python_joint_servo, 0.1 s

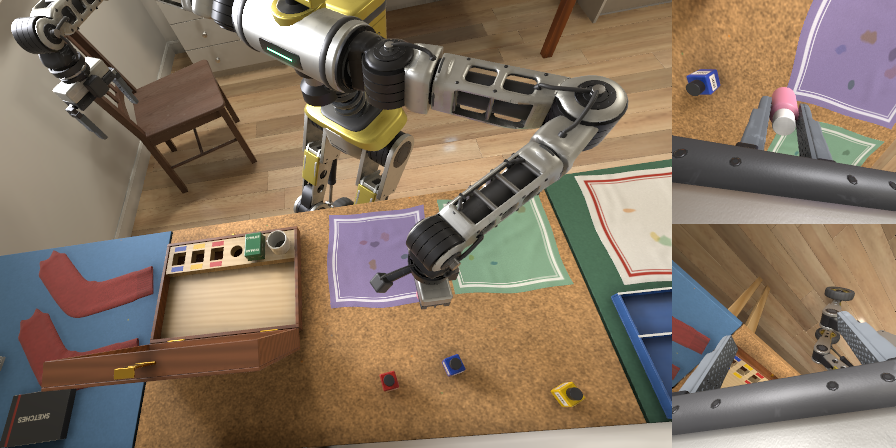R joints 130 68 -120 106 -74 94 -73, 400 -340 270, 0 0 -100, -95 -31 0, 110. L joints 90 109 -97 123 86 -84 -27, 256 458 136, 0 0 -100, -67 -74 0, 28. Torso joints 404. Base. Camera 451 545 793, -26 -42 -87, -66 73 -16
right.servo_j([2.272, 1.179, -2.087, 1.854, -1.288, 1.639, -1.272])
right.gripper.move(0.110)
left.servo_j([1.564, 1.897, -1.687, 2.147, 1.507, -1.466, -0.479])
left.gripper.move(0.028)
torso.move(0.404)
base.move(0.000, 0.000, 0.000)

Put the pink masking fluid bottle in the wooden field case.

right.servo_j([2.274, 1.179, -2.086, 1.852, -1.286, 1.641, -1.273])
left.servo_j([1.591, 1.773, -1.709, 2.223, 1.503, -1.475, -0.273])
left.gripper.move(0.020)
torso.move(0.403)
